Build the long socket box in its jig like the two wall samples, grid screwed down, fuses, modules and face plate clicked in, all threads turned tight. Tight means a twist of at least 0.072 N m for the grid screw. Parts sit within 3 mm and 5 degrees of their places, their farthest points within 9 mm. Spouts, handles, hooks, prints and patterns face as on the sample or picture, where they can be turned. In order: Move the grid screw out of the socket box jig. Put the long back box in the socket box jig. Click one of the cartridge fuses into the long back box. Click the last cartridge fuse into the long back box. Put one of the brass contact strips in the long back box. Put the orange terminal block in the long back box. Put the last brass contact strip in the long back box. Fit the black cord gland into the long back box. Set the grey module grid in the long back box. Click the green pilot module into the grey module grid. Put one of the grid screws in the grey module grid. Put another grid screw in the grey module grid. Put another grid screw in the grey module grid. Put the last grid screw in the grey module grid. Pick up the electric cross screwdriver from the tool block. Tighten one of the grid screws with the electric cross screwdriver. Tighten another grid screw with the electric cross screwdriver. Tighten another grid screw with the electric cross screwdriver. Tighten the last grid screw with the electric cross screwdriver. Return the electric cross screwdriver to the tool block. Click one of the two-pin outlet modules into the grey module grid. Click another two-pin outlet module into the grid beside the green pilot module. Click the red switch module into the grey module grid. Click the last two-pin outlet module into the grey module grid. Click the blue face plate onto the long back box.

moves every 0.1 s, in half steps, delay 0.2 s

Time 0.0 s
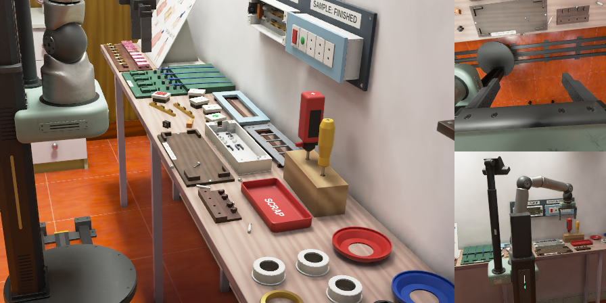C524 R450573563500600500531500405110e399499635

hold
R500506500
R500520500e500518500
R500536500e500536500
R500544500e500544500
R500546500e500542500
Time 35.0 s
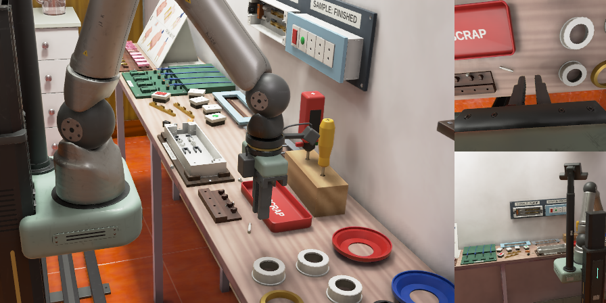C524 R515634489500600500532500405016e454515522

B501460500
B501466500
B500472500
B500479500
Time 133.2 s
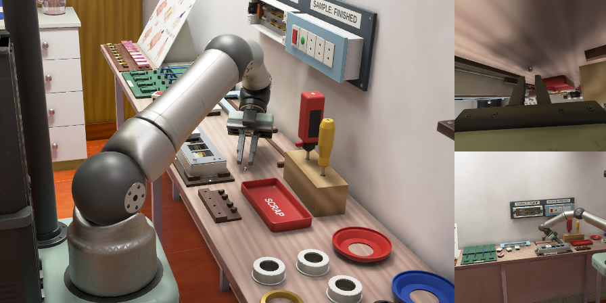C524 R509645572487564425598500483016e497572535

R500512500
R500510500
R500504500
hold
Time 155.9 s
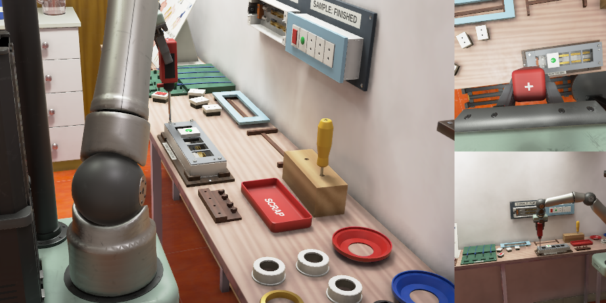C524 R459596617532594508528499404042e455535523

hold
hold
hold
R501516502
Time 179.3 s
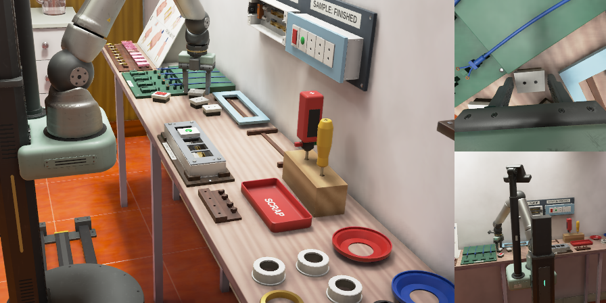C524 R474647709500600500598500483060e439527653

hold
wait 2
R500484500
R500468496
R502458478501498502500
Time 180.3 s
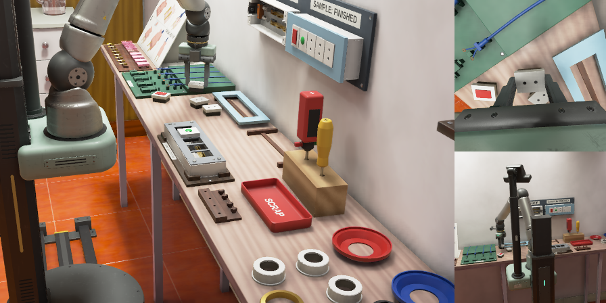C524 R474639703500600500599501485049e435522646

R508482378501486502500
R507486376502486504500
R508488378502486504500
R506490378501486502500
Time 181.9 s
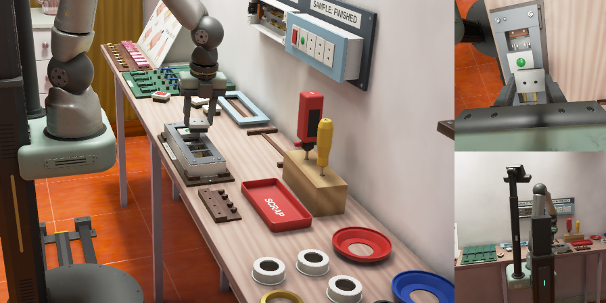C524 R480630595492599507596506527049e419513611

R503514471498498501500
R503510490498498501500
hold
hold
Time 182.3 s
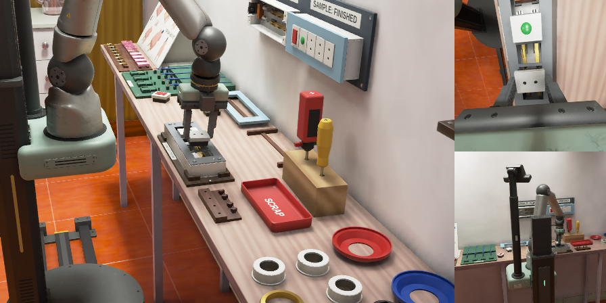C524 R481633580490599507594507532049e425515606

hold
R499504503
R497508503502498499500
R499510503
R500508500
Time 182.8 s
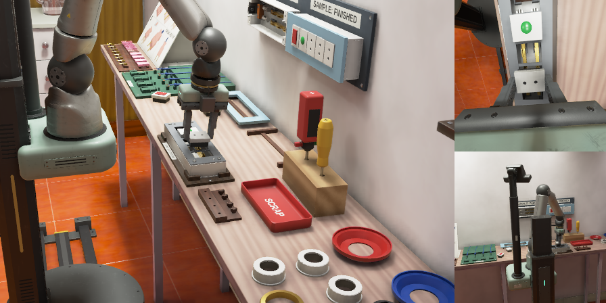C524 R481633580490599507594508532049e426515606

R502506499499500498500
R504504498496500495500
R502504499491500489500
R499504503489502485500
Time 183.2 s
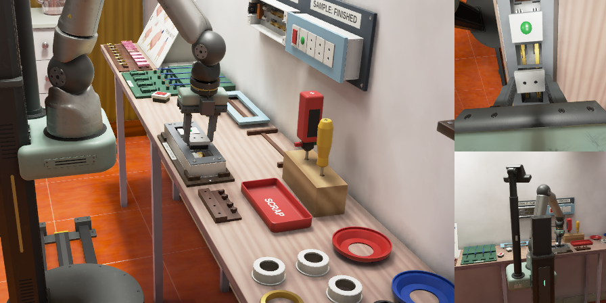C524 R481635581491599507594507533049e426516605

R497506503493502488500
R498510501
R500512500
R500512500
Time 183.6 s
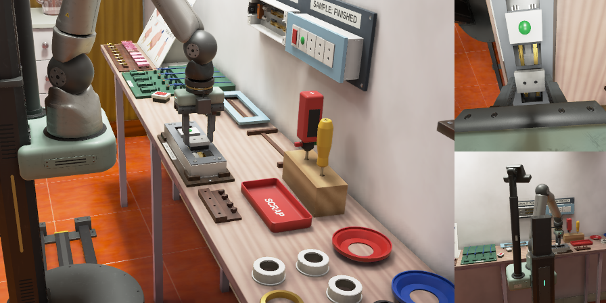C524 R481636581499600501595501532049e423514608

hold
R498502501
hold
hold
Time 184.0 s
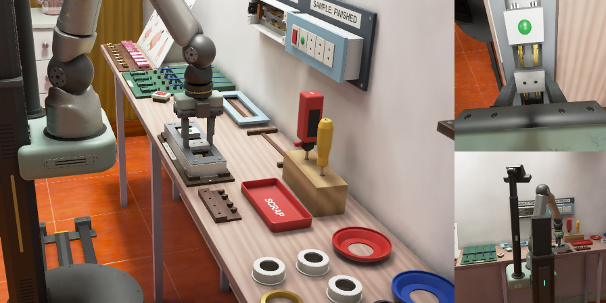C524 R481639581500600501595500532049e424515607

R500508500
R500516500
R500522500
R500528500
hold
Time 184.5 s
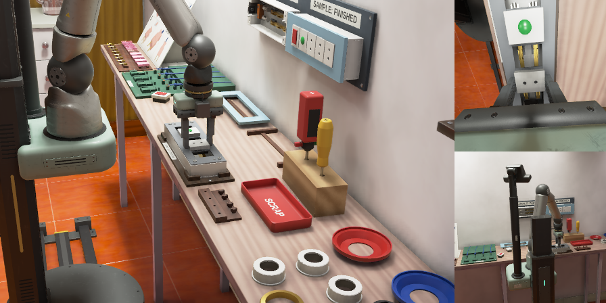C524 R481639581500600500595500532049e424515607

R498528501
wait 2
R498516501
R498506501
R498502501
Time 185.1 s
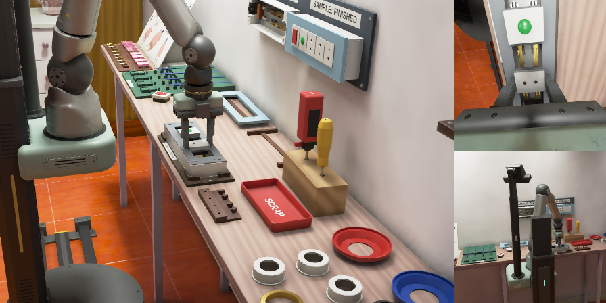C524 R481639581500600500595500532049e424515607

R498502501501500502510
R498502501501500502509
hold
hold
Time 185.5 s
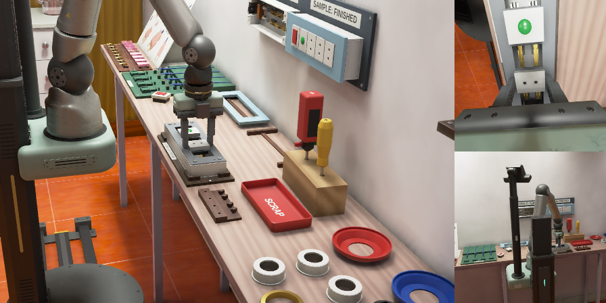C524 R480639581500600500595500532059e424515607

hold
R500490500
R501478502
R501472519
R503476544
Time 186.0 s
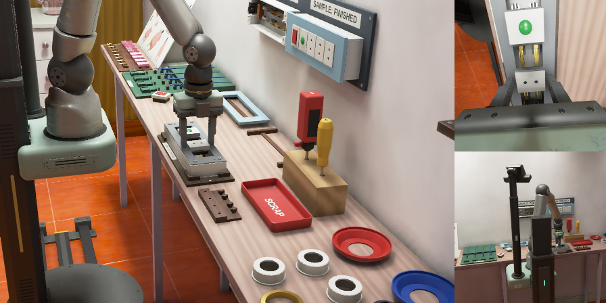C524 R480637581499600501595500532058e424515607

R505480576
R507486601500498500500
R509490611
R508494614
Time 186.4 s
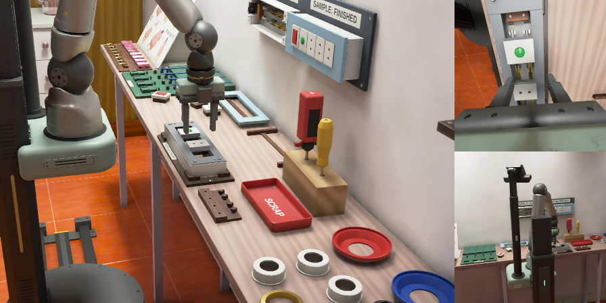C524 R481632593499600500595500532058e418513611

R507498616
R509500615500498500503
R509504615
R509506615
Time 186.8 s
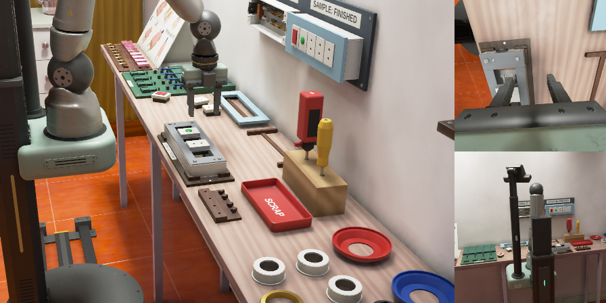C524 R483631619500600500594500533059e416512617

R509508615502500499500
R509512615
R509516615
R507522612
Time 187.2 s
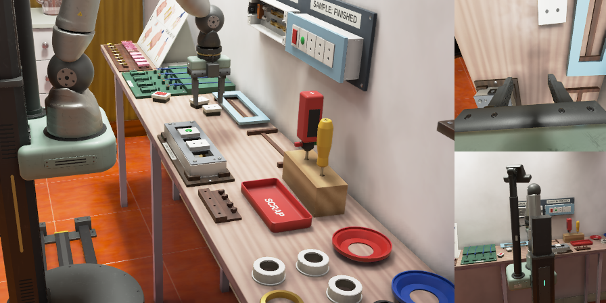C524 R485633645500600500594500534061e421513622

R506530595
R504536574
R502532542500498500500
R502524516
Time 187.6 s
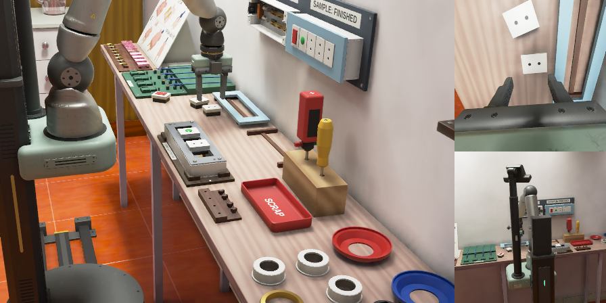C524 R487638668500600500594500534061e431517630

R503512501
hold
hold
R500500500
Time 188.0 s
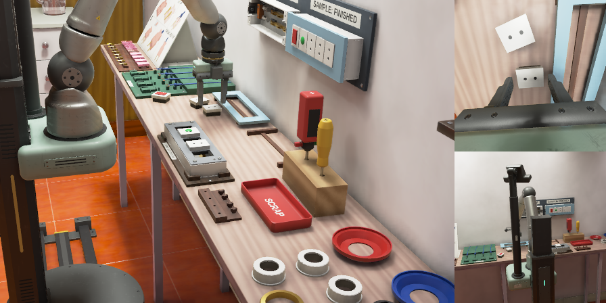C524 R487643671500600500594500535061e436520633

R500502500
R500512500
R500520500
R502520499
R502516499
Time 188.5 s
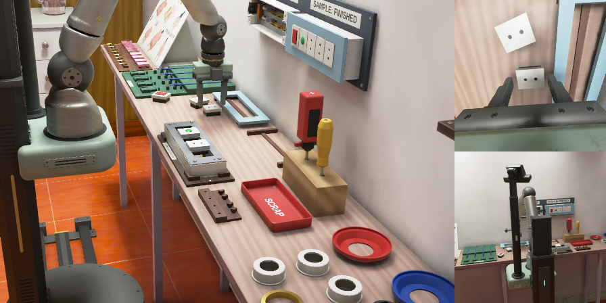C524 R487644671500600500594500535061e437520633

hold
hold
R500500500502500499476
hold
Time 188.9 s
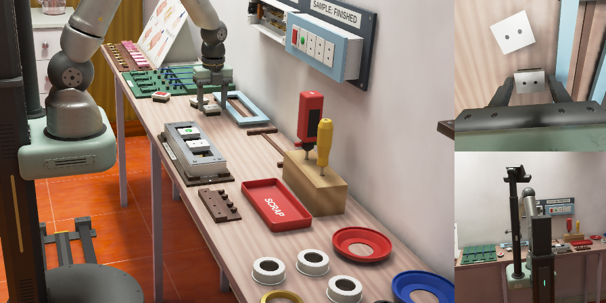C524 R487647671500600500594500535061e439521634

hold
hold
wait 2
R498486496
R497470488
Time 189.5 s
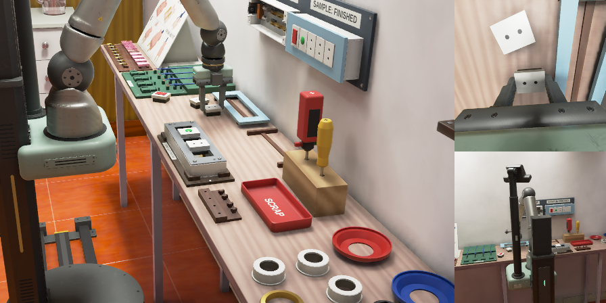C524 R487647671500600501594500535049e439521634

R495456461
R493448431501502502500
R489452405502502504500
R487464391502502506500
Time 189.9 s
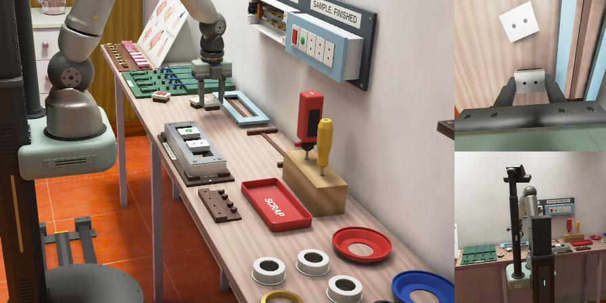C524 R486640665500600501594500535049e434518631

R487474384502500506500
R486480382502500504500
R484484381500502504500
R486488381502502504500
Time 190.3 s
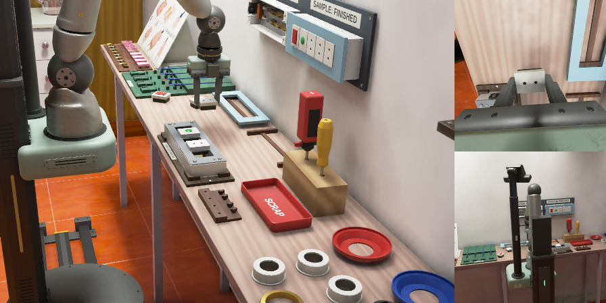C524 R483632641497600503594502534049e422513622

R487492380502500506500
R487496380502500506500
R487500384
R487502391502500504500
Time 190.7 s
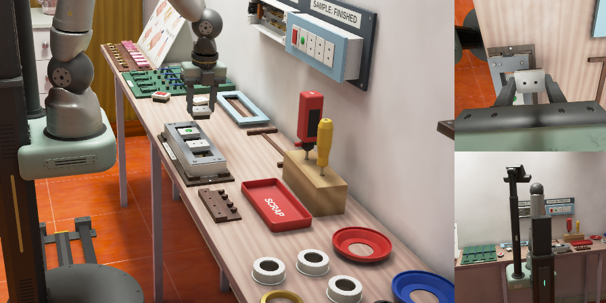C524 R481630617494600505594504533049e416512616

R488506414
R494512442499500503500
R498514473
R501514491
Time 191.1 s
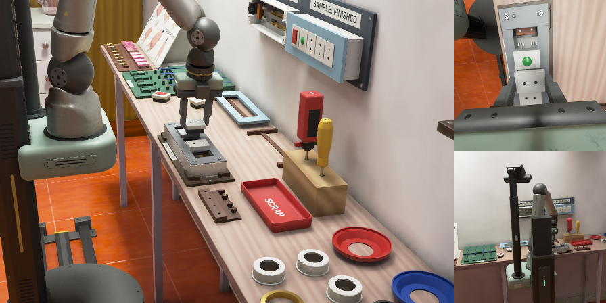C524 R477631593491599507594506533049e418513611

R500508500
R501504502
hold
hold
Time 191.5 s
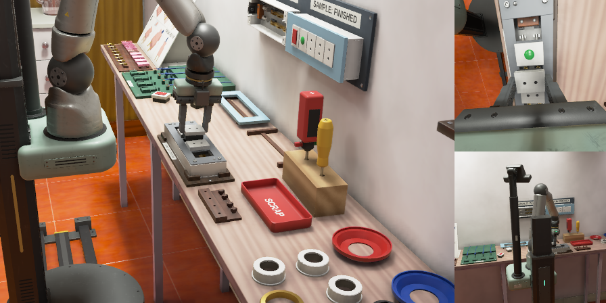C524 R477633590490599506594507533049e420513610

hold
R500504500
R499508503501500502500
R499510503
R500508500
R504506498498500496500
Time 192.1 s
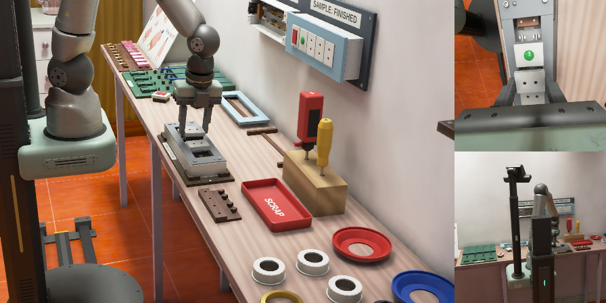C524 R477634591490599506594508533049e421514609

R504504498498500494500
R502502499494500490500
R500504500489500485500
R498508501493500488500
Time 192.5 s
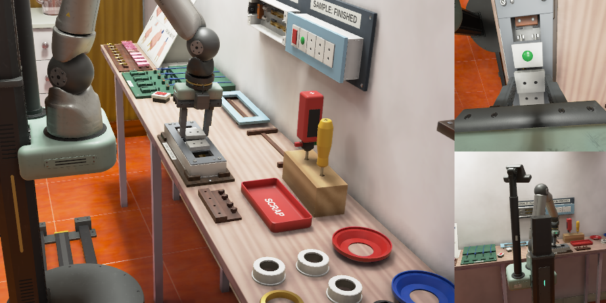C524 R478636591491599506594506533049e422514609

R498510501
R498512501
R498510501
R498506501
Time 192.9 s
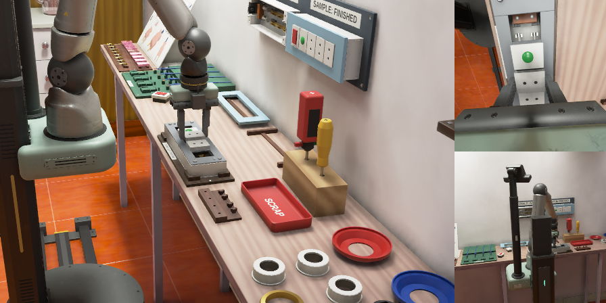C524 R477637591500600501595500533049e419513611

R500502500
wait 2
R500508500
R500516500
R500522500
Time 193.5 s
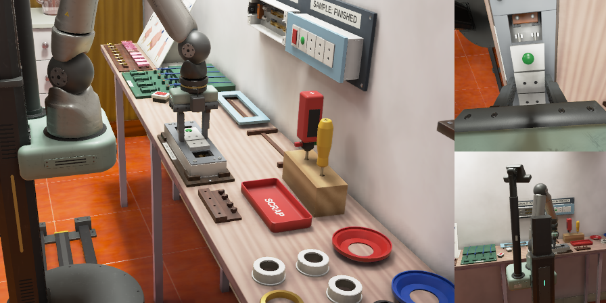C524 R477639591499600501595500533049e420513610

R500528500
hold
R500528500500500500500
hold
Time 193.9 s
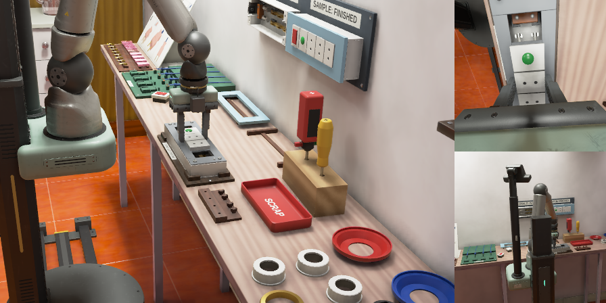C524 R477639591500600501595500533049e421513610

hold
R500516500
R498506501
R498502501
R498502501500500500510
R500502500500500500509
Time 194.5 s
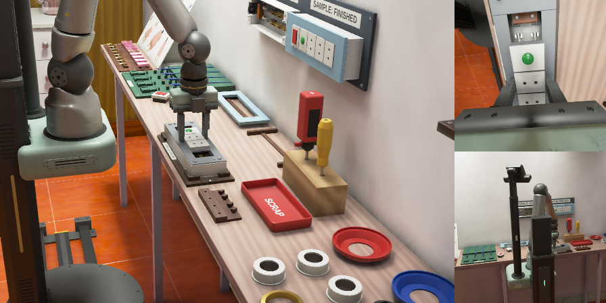C524 R477639591500600500595500533049e420513610

hold
hold
hold
R500488500
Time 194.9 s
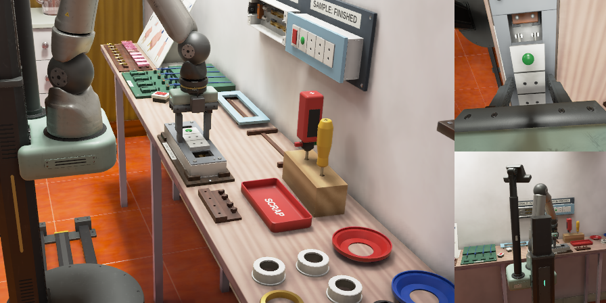C524 R477639591500600500595500533058e420513610

R500476504500502500500
R493474525500504500500
R484478550500508500500
R475480582500514500500
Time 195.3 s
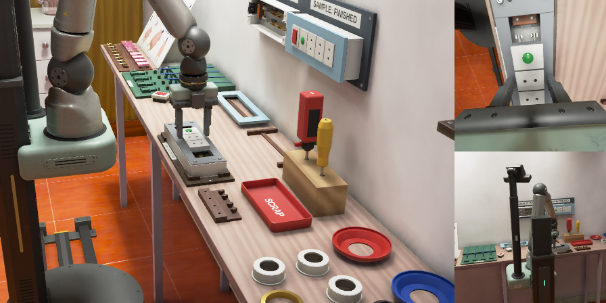C524 R477636592500600500595500531058e418513611

R470486605500518500500
R467490615500520500500
R465494616500520500500
R464498618500520500500
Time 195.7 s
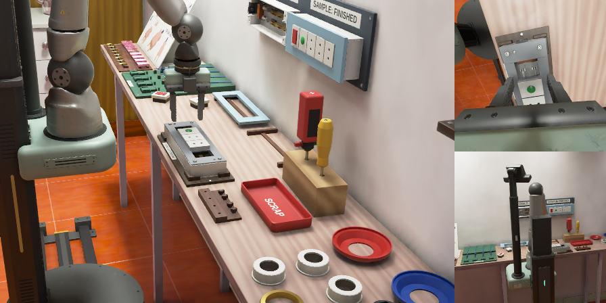C524 R471632611500600500598500521058e408511617

R464500618503522501503
R466502618503522501500
R466502618502520499500
R466504618502520499500
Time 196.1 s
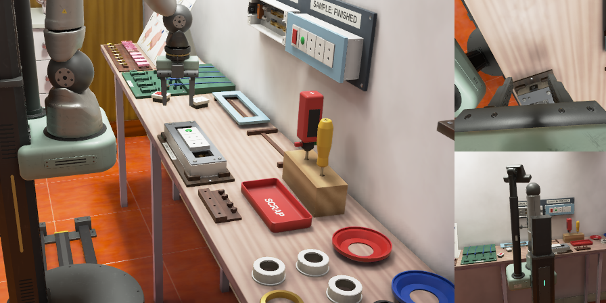C524 R464631634500600500600500507061e400510621

R466506618501520502500
R467510620501520502500
R465512620503520501500
R467516620502520499500
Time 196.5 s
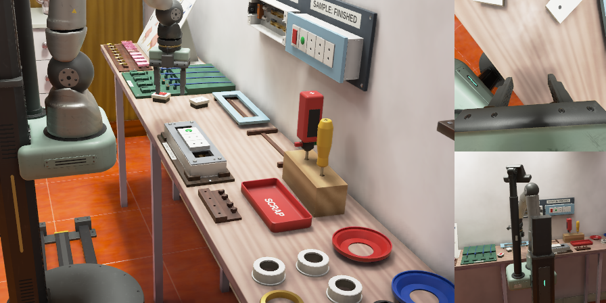C524 R456632663500600499599500489061e403510624

R468522617502520499500
R471528603503518501500
R476534583503514501500
R486532551500508500500
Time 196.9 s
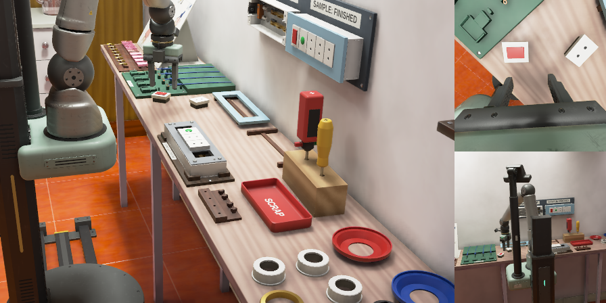C524 R448636689501600500597499474061e416513632

R494526522500504500500
R498514505
hold
hold
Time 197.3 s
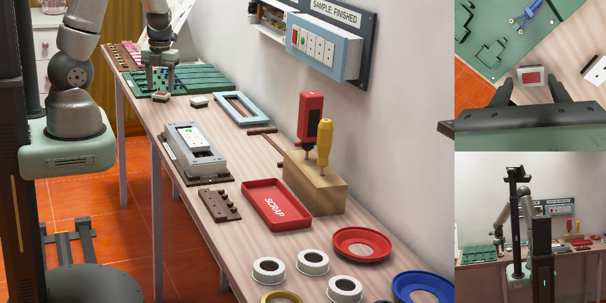C524 R446643698500600499595500468061e425517641

hold
hold
R502500499
hold
R502500499
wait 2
R502512499
R501522497
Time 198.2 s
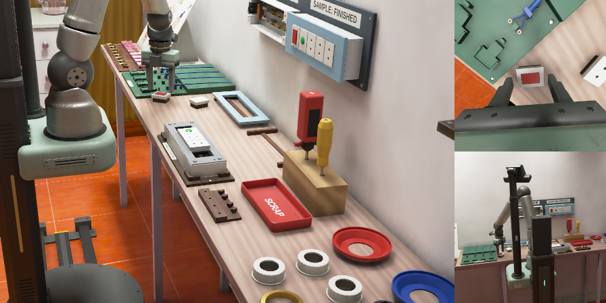C524 R446643698500600500595500469061e425517641

R500522500
R500516500
hold
hold
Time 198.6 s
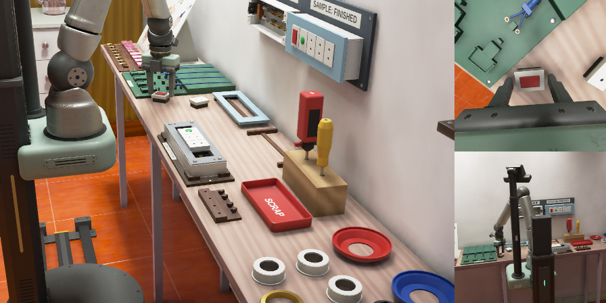C524 R446647698500600500595500469061e428518643

R500500500500500500476
hold
hold
hold
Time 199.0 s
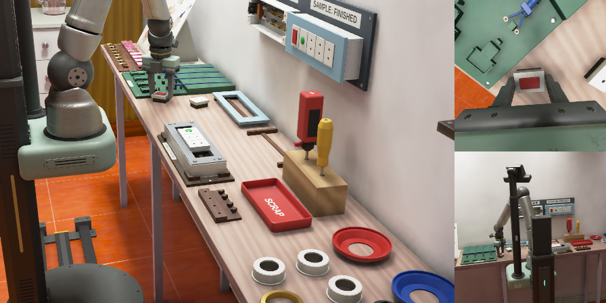C524 R446647698500600500595500469049e428519643

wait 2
R500486496
R503468486502498499500
R511456459503490501500
R521452429503484501500
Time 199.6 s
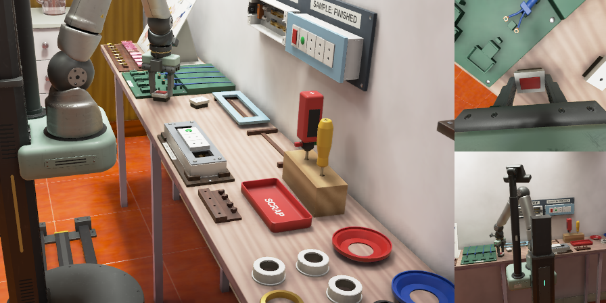C524 R446645697500600500595500469049e427518642

R528458404503480501500
R531468390503478503500
R535478384503476503500
R532482383501474502500
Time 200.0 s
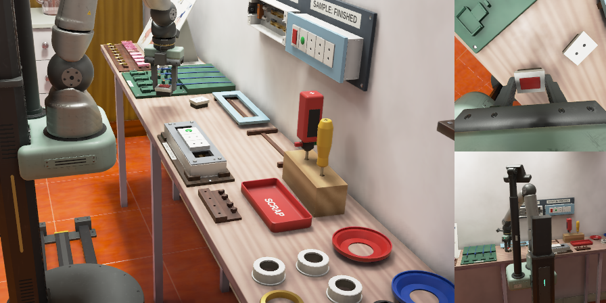C524 R451635680499600503598501481049e416512630

R532486383501474502500
R534490382503474503500
R536494382503474503500
R534494382501474502500
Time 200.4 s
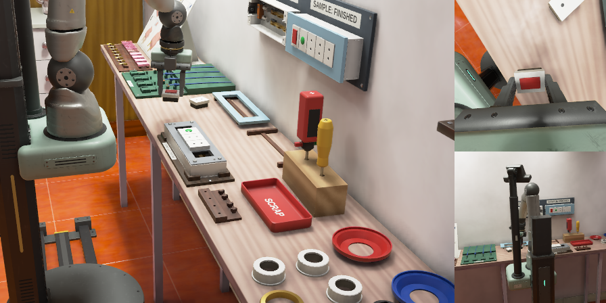C524 R458632654496600505600504500049e403510623

R533498380501472502500
R534500382502474504500
R533504391500476504500
R527508407499478503500
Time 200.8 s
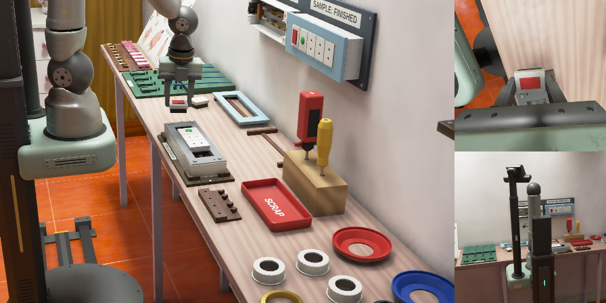C524 R466631628493599507598505520049e403510620

R519512440498486501500
R509512470498494501500
R504510490
hold
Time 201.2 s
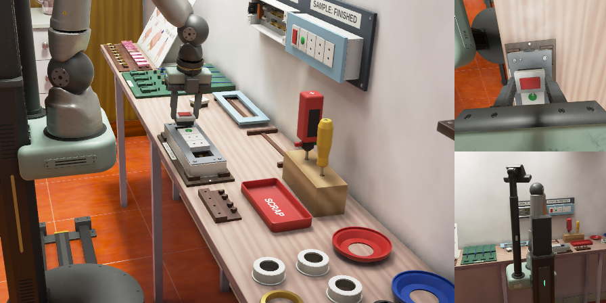C524 R470632612491599507595507531049e411511616

hold
hold
R500502500
R498506501500498500500
R498508501
